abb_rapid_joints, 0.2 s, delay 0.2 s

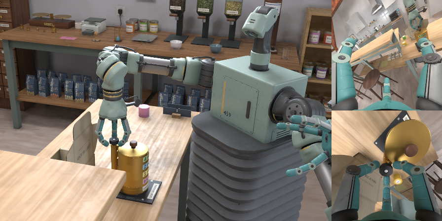R joints 99 34 -84 99 -123 123 146, 495 -156 178, -1 0 -100, 53 85 0, 36, tips 0 -27 147, 21 13 147, -23 13 147. L joints 19 44 77 144 -101 120 -120, 269 339 344, 80 -60 -7, -60 -80 -4, 142, tips 0 82 147, 71 -41 147, -71 -41 147. Torso joints 350. Base. Camera 1044 875 801, -54 -74 -40, -82 58 4
T_ROB_R: MoveAbsJ [98.9,34.0,-84.2,99.4,-123.3,123.1,145.7], vmax, fine, tool0;
T_ROB_R: g_MoveTo 36.0;
T_ROB_R: Set_thumb [0.0,-27.3,147.3];
T_ROB_R: Set_index [21.4,12.6,146.7];
T_ROB_R: Set_middle [-22.7,12.7,146.6];
T_ROB_L: MoveAbsJ [18.5,44.2,76.8,143.9,-101.3,119.8,-120.0], vmax, fine, tool0;
T_ROB_L: g_MoveTo 142.1;
T_ROB_L: Set_thumb [0.0,82.0,146.6];
T_ROB_L: Set_index [71.1,-41.0,146.5];
T_ROB_L: Set_middle [-71.1,-41.0,146.5];
Set_torso [349.9];
Set_base [0.0,0.0,0.0];

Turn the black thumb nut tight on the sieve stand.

T_ROB_R: MoveAbsJ [103.9,34.0,-91.5,99.7,-116.2,115.9,93.3], vmax, fine, tool0;
T_ROB_R: g_MoveTo 39.0;
T_ROB_R: Set_thumb [0.0,-27.9,146.3];
T_ROB_R: Set_index [23.4,13.8,146.7];
T_ROB_R: Set_middle [-23.3,13.2,146.7];
Set_base [0.0,0.1,0.0];
